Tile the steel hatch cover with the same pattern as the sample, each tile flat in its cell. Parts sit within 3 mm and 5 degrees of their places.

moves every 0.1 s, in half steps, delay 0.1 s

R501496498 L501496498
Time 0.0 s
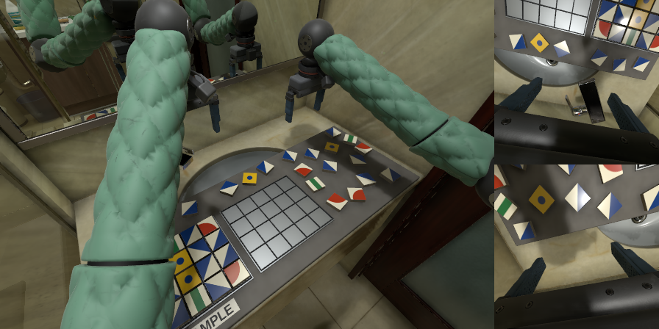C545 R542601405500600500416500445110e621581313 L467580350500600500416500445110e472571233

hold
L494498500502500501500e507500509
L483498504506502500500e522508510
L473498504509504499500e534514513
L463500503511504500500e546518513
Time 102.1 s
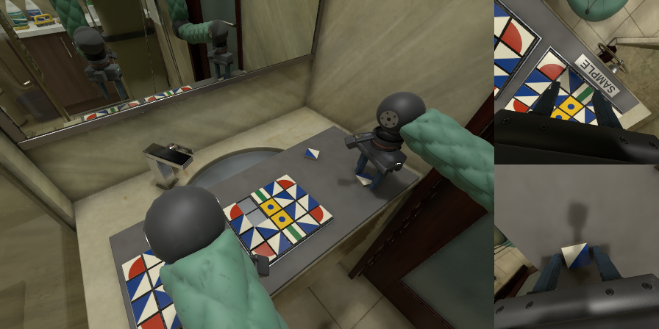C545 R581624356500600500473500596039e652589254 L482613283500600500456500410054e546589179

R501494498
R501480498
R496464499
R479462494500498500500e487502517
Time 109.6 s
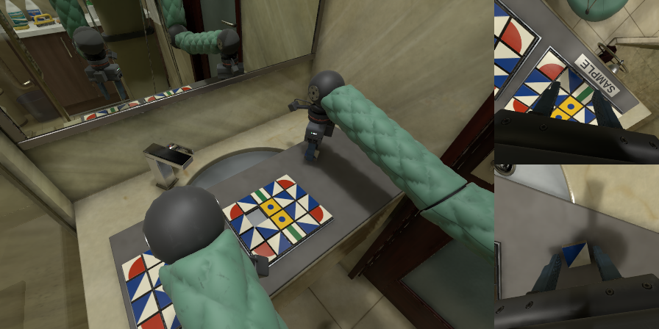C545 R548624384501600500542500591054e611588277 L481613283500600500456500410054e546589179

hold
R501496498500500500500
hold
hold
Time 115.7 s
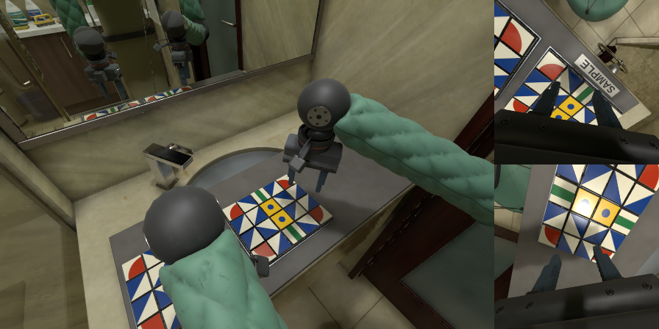C545 R533608338500600500407500538054e643588289 L482613282500600500456500410054e546589179

R512502502502510501500
hold
hold
R501496498
hold
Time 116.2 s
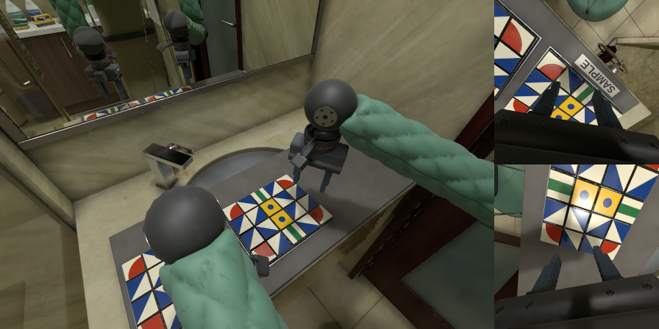C545 R535608339500600500410500544054e644588286 L482613283500600500456500410054e546589179

hold
hold
hold
hold
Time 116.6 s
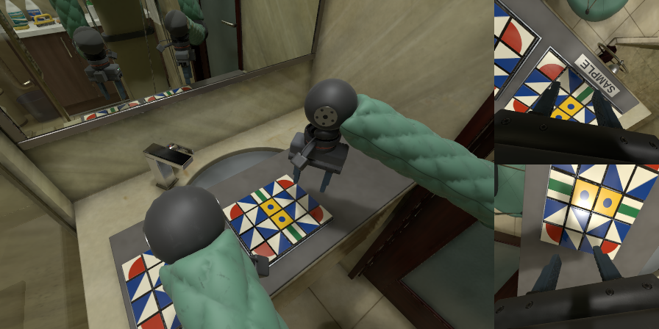C545 R535608338500600500410500544054e644588286 L482613283500600500456500410054e546589179

hold
hold
hold
hold
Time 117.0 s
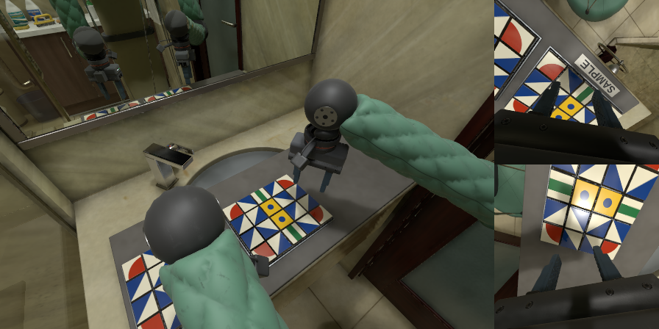C545 R535608338500600500410500544054e644588286 L482613283500600500456500410054e546589179

done
